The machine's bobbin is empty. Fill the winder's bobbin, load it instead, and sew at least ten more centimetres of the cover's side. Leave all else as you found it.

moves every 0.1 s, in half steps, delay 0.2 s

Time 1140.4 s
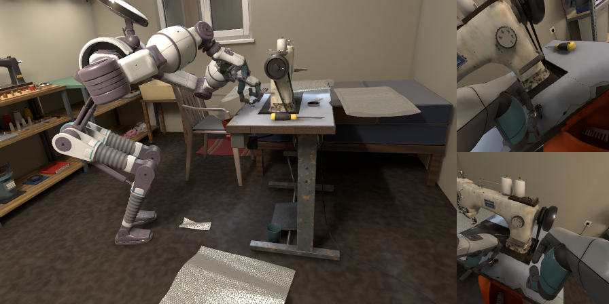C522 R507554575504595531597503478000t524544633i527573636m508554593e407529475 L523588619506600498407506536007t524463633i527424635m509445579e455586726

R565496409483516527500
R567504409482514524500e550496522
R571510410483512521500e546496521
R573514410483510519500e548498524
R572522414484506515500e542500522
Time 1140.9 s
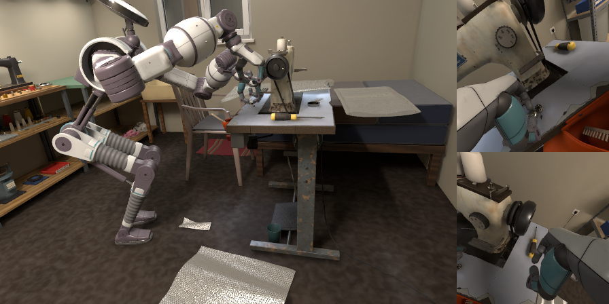C522 R522554552487597520592519465000t524544633i527573636m508554593e419528480 L523589619506600498407506536007t524463633i527424635m509445579e455586726

R573530417485502511500
R572538421486500507500
R574546423488498505500
R575550427489496504500
R574554429489494502500
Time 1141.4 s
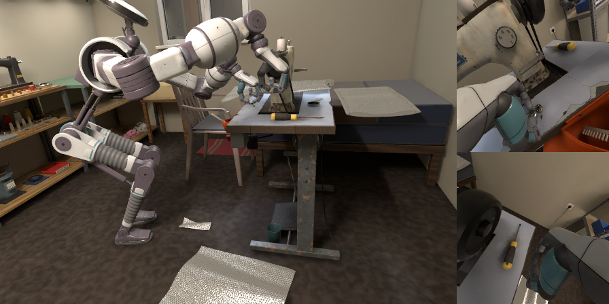C522 R540561531477597510588525461000t524544633i527573636m508554593e429530486 L523589619506600498407506536007t524463633i527424635m509445579e455586726

R571562435491492496500e525512516
R568568438494490492500e518514512
R565572444495486488500e512520509
R564578447495484486500e514528512
R561584453495484485500e504528507
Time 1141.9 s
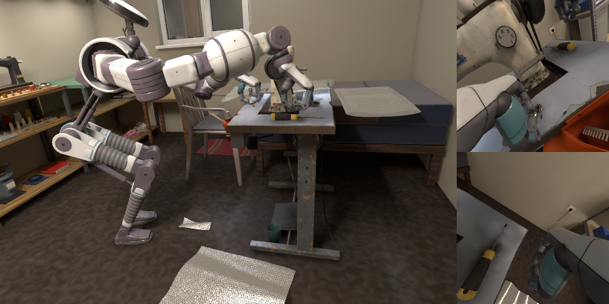C522 R557576515478597503592522467000t524544633i527573636m508554593e436534491 L523588619506600498407506536007t524463633i527424635m509445579e455586726

R558588456496482481500
R551594461497480479500
R548596464498480475500
R540602470500480473500
R533606475501480469500
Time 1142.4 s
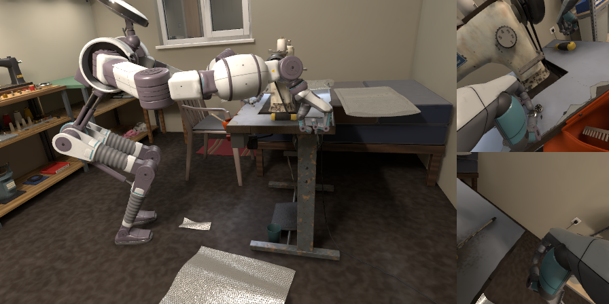C522 R572599504492600498598508481000t524544633i527573636m508554593e437542493 L523589619506600498407506536007t524463633i527424635m509445579e455586726

R521610480502480467500e470546489
R510610484501480463500e462544485
R492610490501482461500e451546480
R474604496503486462500e446544477
R462582503503492470500
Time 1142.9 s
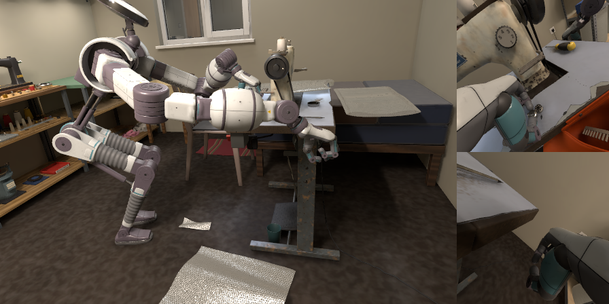C522 R578625499519598499598481498000t524544633i527573636m508554593e431554490 L523589619506600498407506536007t524463633i527424635m509445579e455586726

R460554505501496478500
R461538509500498482500
R461536509502498484500
R459534509501498486500
R457526508501500488500e445540489
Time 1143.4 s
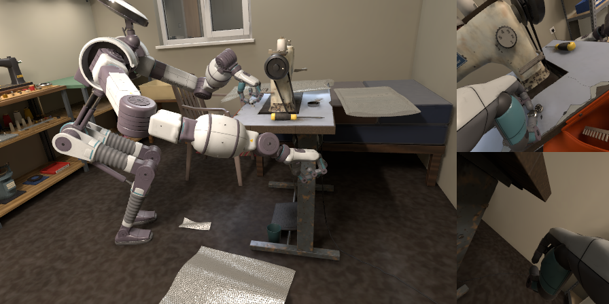C522 R570639500538592501592462501000t524544633i527573636m508554593e418562486 L523589619506600498407506536007t524463633i527424635m509445579e455586726

R455518508500504490500
R455510508500504492500
R453512505499504494500
R450510504499504494500
R443508505501506494500
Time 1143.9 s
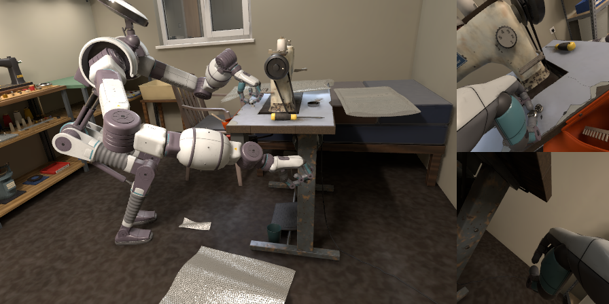C522 R559643502546589500589454499000t524544633i527573636m508554593e404572483 L523589619506600498407506536007t524463633i527424635m509445579e455586726

R437502506501506494500
R435498505499506496500
R429496504499508498500e427512489
R423490502499508498500e423502486
R418486501498508500500e422490483
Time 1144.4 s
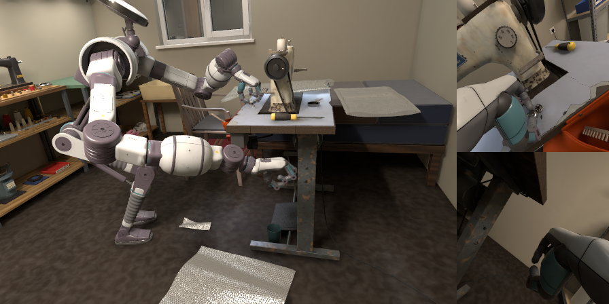C522 R543643503550587497587450494000t524544633i527573636m508554593e386579481 L523589619506600498407506536007t524463633i527424635m509445579e455586726

R418480501498506500500e426478482
R420480499500506502500e430468481
R420480497499504504500e430472485
R421478494499504506500e423484494
R421476494e418494501
